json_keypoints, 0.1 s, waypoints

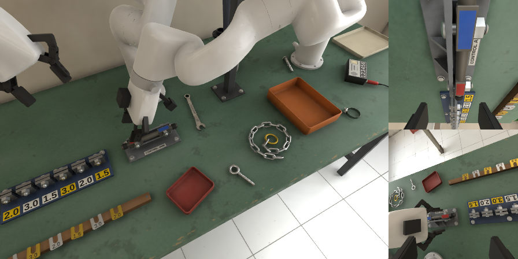R 291 -523 284, 38 36 -85, 5 -93 -36, 89. L 289 -390 102, 9 -46 -88, 98 20 -1, 66. Camera 715 -305 591, -59 13 -79, 26 96 -4
{"right": {"points": [245.5, -565.7, 386.1, 288.0, -472.2, 303.4, 293.9, -573.5, 263.7]}, "left": {"points": [279.0, -335.1, 208.2, 331.7, -381.6, 101.8, 247.3, -398.5, 102.3]}}

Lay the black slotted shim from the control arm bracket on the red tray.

{"right": {"points": [245.3, -565.8, 386.1, 287.9, -472.3, 303.5, 293.8, -573.6, 263.8]}, "left": {"points": [281.4, -342.3, 194.8, 310.9, -393.5, 88.7, 274.6, -401.1, 88.8]}}
